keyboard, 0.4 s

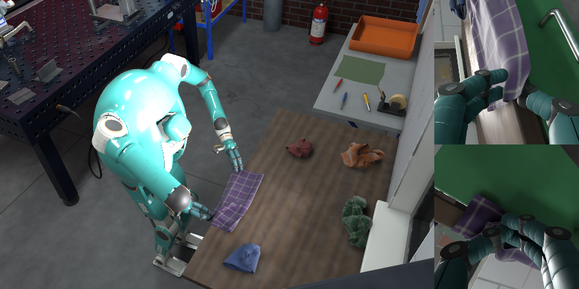R -93 1326 916, 85 47 -24, -4 51 86, 0, tips 0 -1 141, 12 2 144, -12 4 145. L 41 1287 1146, 31 42 -85, -15 91 40, 0, tips 0 9 143, 12 -6 145, -12 -9 145. Base. Camera 2078, -3 70 71, 100 4 0

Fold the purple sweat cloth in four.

R> a13 r26 s3 k5 q7 j3 index 0 -1 0 L> a1 w1
